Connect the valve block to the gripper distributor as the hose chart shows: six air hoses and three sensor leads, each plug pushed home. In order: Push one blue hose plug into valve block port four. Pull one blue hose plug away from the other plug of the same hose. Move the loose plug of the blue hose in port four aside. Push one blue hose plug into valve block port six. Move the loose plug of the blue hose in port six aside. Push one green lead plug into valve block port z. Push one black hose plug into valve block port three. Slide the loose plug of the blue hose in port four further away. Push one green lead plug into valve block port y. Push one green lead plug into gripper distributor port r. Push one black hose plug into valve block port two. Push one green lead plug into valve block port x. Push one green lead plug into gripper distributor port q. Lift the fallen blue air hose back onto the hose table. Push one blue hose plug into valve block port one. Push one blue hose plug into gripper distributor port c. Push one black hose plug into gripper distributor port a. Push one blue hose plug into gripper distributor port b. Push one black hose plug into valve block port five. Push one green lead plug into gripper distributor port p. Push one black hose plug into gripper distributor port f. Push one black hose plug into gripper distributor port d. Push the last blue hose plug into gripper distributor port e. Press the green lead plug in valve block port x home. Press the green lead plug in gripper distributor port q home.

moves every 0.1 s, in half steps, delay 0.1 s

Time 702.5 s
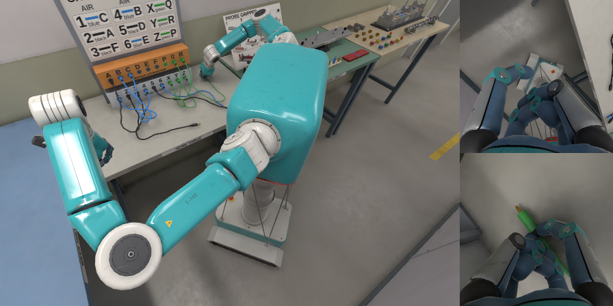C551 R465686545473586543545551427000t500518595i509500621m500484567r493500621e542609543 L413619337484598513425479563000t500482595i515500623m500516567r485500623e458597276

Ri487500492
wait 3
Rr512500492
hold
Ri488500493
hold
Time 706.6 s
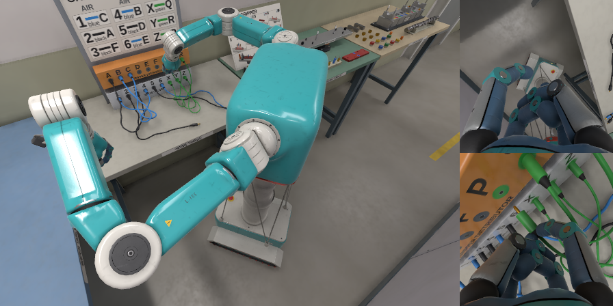C551 R428650499472585545546553429000t500518595i509500621m500484567r493500620e500601522 L413619338484598513425479563000t500482595i515500623m500516567r485500623e458597276

R493492515
R495494510498500498500
hold
hold
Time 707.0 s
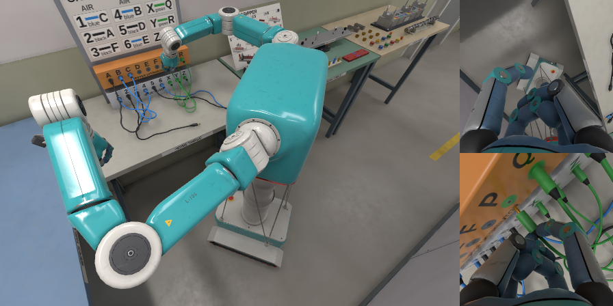C551 R427649501473587542547550427000t500518595i509500621m500484567r493500620e501601522 L413619338484598513425479563000t500482595i515500623m500516567r485500623e458597276

hold
hold
R498498502
R496500502
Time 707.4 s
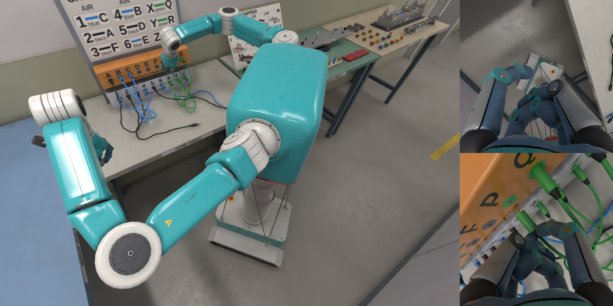C551 R426649502473587542547550427000t500518595i509500621m500484567r493500620e501601522 L413619338484598513425479563000t500482595i515500623m500516567r485500623e458597276

R496500504
R497498508498500500500
R497496508
R497492508
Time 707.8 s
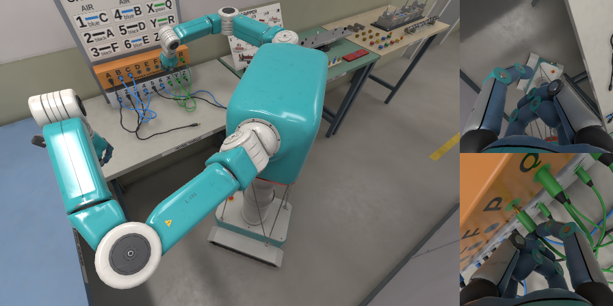C551 R425649503473587542547549427000t500518595i509500621m500484567r493500620e500601522 L413619338484598513425479563000t500482595i515500623m500516567r485500623e458597276

R497490508
R502500500
R502504502
hold
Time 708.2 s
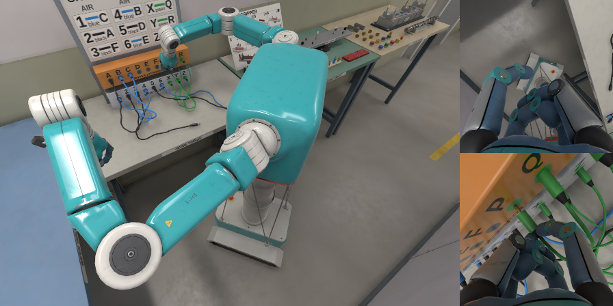C551 R425650503473587541547549427000t500518595i509500621m500484567r493500620e500601522 L413619338484598513425479563000t500482595i515500623m500516567r485500623e458597276

Ri487500492
hold
hold
R500496502
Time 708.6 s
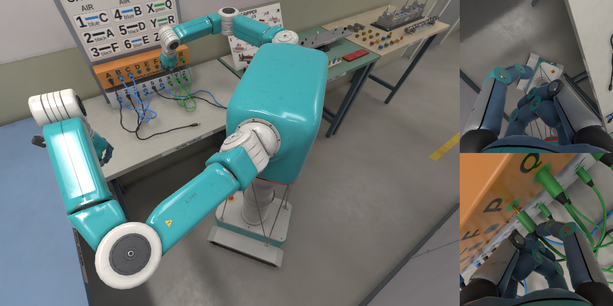C551 R425650503473587541547549427000t500518595i509500621m500484567r493500620e500601522 L413619338484598513425479563000t500482595i515500623m500516567r485500623e458597276

R500494504
R498492504
R498490506
R498490506
